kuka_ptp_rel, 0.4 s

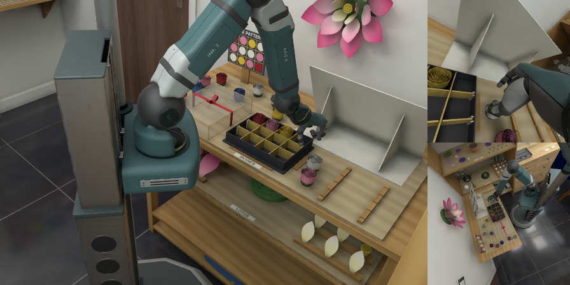R joints -17 34 128 -26 9, 542 168 108, 11 13 -99, 98 17 13, 32, tips 15 14 124, 15 79 125, 6 43 74. Torso joints 636. Base. Camera 38 -822 859, 15 79 -59, 99 -15 5

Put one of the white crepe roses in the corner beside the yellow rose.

PTP_REL {A1 3.73, A2 0.44, A3 -0.43, A4 1.97, A5 13.05}
GRIP(32.2)
